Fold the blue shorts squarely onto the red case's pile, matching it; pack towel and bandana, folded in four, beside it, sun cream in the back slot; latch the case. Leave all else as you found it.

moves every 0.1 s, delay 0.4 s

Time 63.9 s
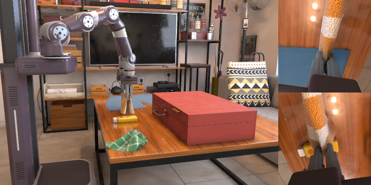C510 R485567599499600501597500523010e457450575 L475567641500600500403500478009e449445634

R492509497501500495500 L491509497501500496500
R487509495501500494500 L486509497502500495500
R484507494501500494500 L484508496502500494500
R484506495501500494500 L484506496501500493500
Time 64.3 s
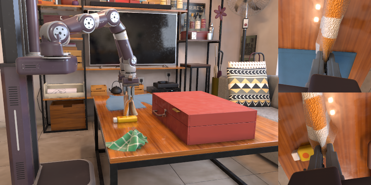C510 R486571600503600501597497523010e458453575 L477571642504600501403504478009e450448634

R486506496501500495500 L485506496501500494500
R485509496501500496500 L486507496501500495500
R484510496501500496500 L485509496502500495500
R484510495501500495500 L485510496502500495500
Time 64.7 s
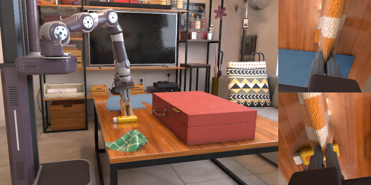C510 R481575599512599503597488523010e455454578 L471575640511599503403511478009e451450635

R484511494501501495500 L485511496501500495500
R484512494501500496500e482514494 L485511496501500495500e502509502
R484512494501500496500e482514494 L485511496501500495500e506517503
R484511494501500495500e489508496 L485511496502500495500e505518502
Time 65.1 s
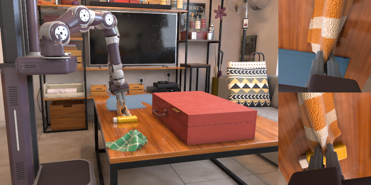C510 R475579598519598504596481523010e450456579 L465579639519598504404519478009e451452635

R484511494501500495500 L485511496502500495500
R485511495501500496500 L485510496501500495500
R486509496501500496500 L486509496501500496500
R486509495501500496500 L487509496501500496500
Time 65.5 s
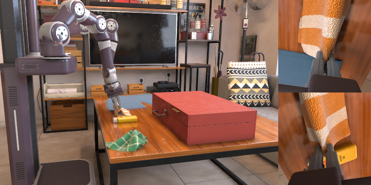C510 R468584596525597506594474522010e441462575 L459584637525597505406525478009e452459637

R487509495501500497500 L487508496501500496500
R487509496501500497500 L487508497501500496500
R487509496501500496500 L486509497501500496500
R487509496501500496500 L487509496501500496500
